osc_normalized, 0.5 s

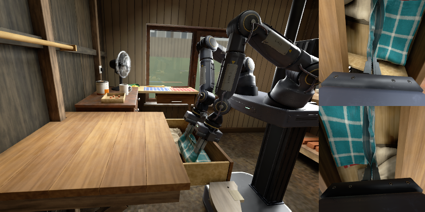R 494 40 779, 36 -1 -93, 93 -3 36, 3. L 498 200 783, 36 -1 -93, -93 3 -36, 3. Base. Camera 760 752 1156, -14 -95 -28, -99 13 4

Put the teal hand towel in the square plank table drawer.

[-0.127, 0.014, -0.067, 0.004, 0.049, 0.001, 0.99, -0.123, 0.009, -0.075, 0.001, 0.046, 0.000, 1.00, 0.000, 0.000, 0.000]
